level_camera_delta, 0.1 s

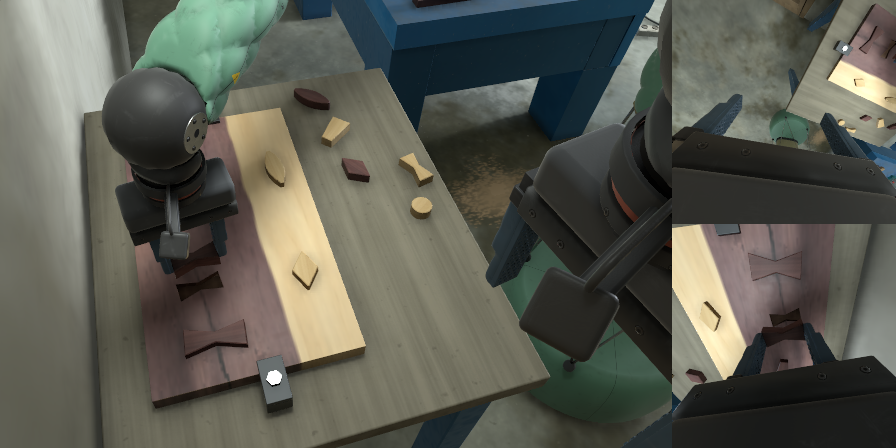R -141 559 387, 1 100 1, -91 1 -42, 53. L 149 299 149, 0 100 0, -46 0 89, 110. Camera 653, 4 79 61, 100 -5 0

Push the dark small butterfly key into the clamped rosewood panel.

R497507499500502500489 L500499501500500500500
